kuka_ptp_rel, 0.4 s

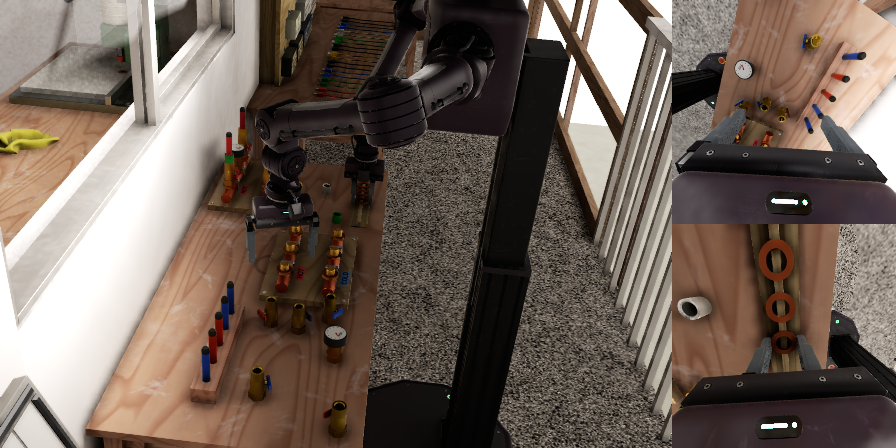R joints 45 69 -109 98 -28 -22 18, 251 -356 24, 1 0 -100, -100 -1 -1, 36. L joints 102 70 -124 116 -68 -6 64, 378 319 255, 0 0 -100, 94 34 0, 110. Torso joints 934. Base. Camera 188 1592 1097, 6 -86 -51, -99 -10 6

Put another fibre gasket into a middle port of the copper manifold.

R: PTP_REL {A1 4.22, A2 0.05, A3 4.55, A4 9.50, A5 -11.63, A6 -5.61, A7 8.57}
R: GRIP(32.3)
L: PTP_REL {A1 -0.03, A2 -0.08, A3 0.00, A4 -0.14, A5 0.03, A6 0.07, A7 -0.05}
